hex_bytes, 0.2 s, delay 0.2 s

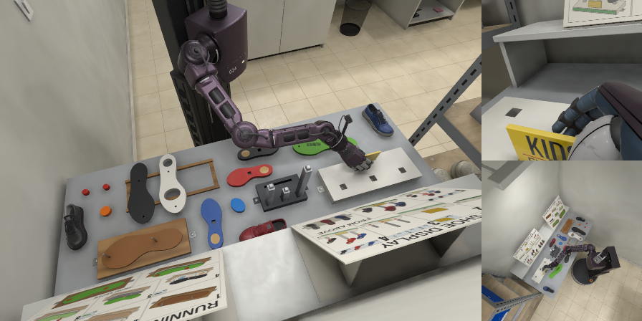R 415 774 493, 74 64 20, 31 -6 -95, 27, tips 12 18 104, 17 59 106, 3 57 105, -10 55 102, -24 58 92. Base. Camera 1640, -4 84 54, 100 4 0

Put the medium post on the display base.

8008017C4800800800AD4800800800800800800800800800800800800800800800800800800
